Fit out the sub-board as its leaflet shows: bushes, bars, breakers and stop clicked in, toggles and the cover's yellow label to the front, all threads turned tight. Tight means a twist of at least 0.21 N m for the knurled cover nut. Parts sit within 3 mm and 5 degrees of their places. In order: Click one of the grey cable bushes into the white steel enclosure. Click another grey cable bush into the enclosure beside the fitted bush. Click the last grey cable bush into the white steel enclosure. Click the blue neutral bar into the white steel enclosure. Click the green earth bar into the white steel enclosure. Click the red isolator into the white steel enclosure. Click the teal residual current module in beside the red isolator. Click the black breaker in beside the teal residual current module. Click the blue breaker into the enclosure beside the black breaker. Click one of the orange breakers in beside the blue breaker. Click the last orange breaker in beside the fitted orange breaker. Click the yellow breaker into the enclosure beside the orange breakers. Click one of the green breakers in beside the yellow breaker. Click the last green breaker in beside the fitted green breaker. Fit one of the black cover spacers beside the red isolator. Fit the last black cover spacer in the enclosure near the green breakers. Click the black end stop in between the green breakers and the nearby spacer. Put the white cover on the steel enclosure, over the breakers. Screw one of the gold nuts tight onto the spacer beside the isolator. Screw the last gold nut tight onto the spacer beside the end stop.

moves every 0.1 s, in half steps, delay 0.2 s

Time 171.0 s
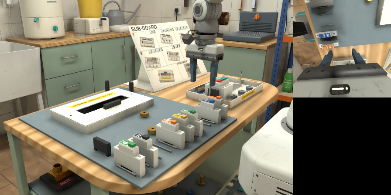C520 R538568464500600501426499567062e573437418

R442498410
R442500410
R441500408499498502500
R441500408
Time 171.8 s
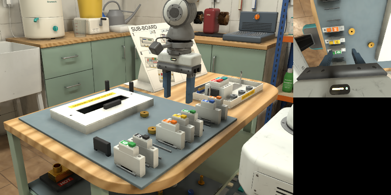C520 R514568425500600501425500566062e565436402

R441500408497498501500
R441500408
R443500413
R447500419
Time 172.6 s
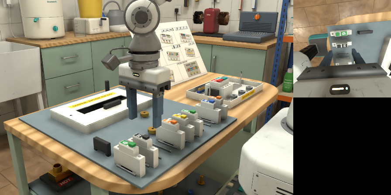C520 R495569392500600500424500565062e554439391

hold
hold
hold
R500500500
hold
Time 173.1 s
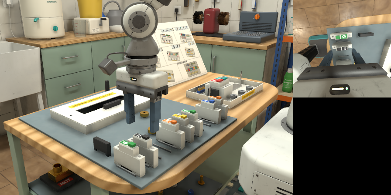C520 R494570392500600500424500565062e552440391

hold
R502510501
R504524502
R503536504503500499500
R503540504
R502536501
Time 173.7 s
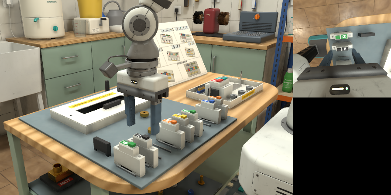C520 R494574392500600500424500565062e548441391

R500526500
R500512500
hold
hold
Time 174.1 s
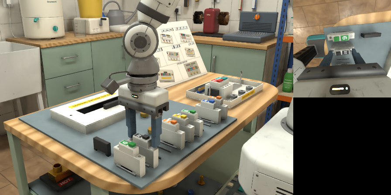C520 R494580392500600501424500565062e544444391

R500500500500500500460
R500500500500500500460
R500500500500500500460
R500498500500500500460
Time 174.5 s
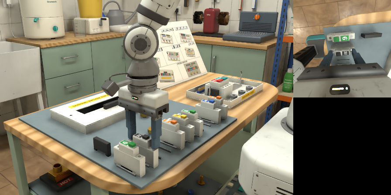C520 R494581392500600501424500565060e544444391

R500498500500500500460
R500498500499500502490
R500498500500500500490
R500486500500500500490
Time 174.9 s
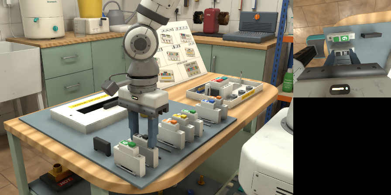C520 R494581392500600501424500565044e544444391

R500470500
R500444500
R501422503
R507412513
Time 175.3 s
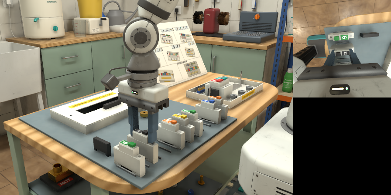C520 R494576392500600500424500565044e546443391

R518416527
R536440554
R550468579500502500500
R559488592
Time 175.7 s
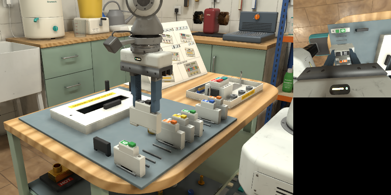C520 R498558398500600500424500565044e565435392

R560496595
R562500596
R562500596
R562500596
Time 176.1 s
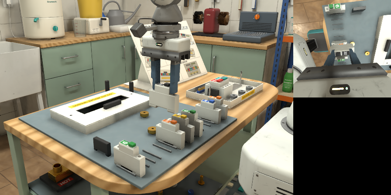C520 R509556416499600500424500566044e572433395

R563502597501502498500
R562500599
R561500598
R562500596
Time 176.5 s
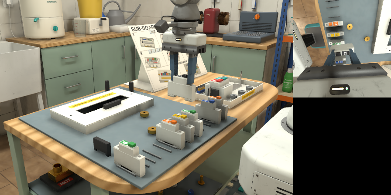C520 R524556439500600499425500566044e578433401

R563502597
R562502599
R561500598
R561502598
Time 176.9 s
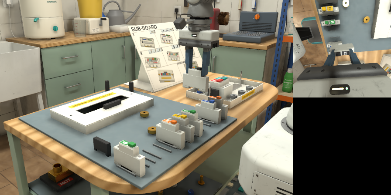C520 R535556457499600500425500566044e579433406

R561502598500502500500
R562502599
R563500597
R562500596
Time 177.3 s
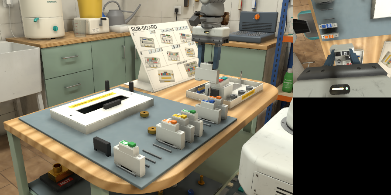C520 R548556478499600499426500567044e579435416

R561502598
R562504599
R562502596
R558502590
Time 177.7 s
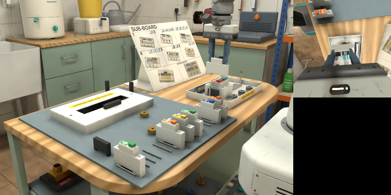C520 R561556498499600499426500567044e581439428

R549506581503502499500
R532516552
R514522525
R505514507
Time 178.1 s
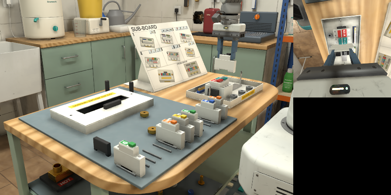C520 R573558517499600500426500567044e585446442

R501504503
hold
hold
hold
hold
